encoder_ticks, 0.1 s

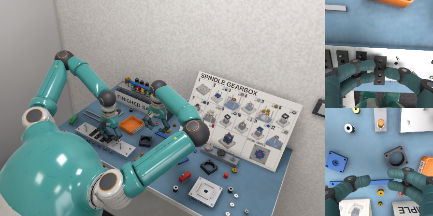R joints 137 54 -89 98 114 -86 -29, 485 -58 115, 0 0 -100, -19 98 0, 26, tips 0 -22 130, 12 21 131, -12 22 131. L joints 134 66 -90 135 -73 75 15, 344 105 45, 0 0 -100, 18 -98 0, 14, tips 0 17 130, 12 -14 131, -12 -13 131. Torso joints 376. Base. Camera -267 -682 1014, 62 49 -62, 66 -75 7
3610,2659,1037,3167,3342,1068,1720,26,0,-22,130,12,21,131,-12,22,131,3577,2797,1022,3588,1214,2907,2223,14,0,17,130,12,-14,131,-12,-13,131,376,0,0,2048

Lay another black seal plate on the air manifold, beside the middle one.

3610,2659,1037,3167,3342,1068,1720,26,0,-22,130,12,21,131,-12,21,131,3574,2799,1022,3589,1212,2907,2216,0,0,12,127,12,-10,129,-12,-9,129,376,0,0,2048
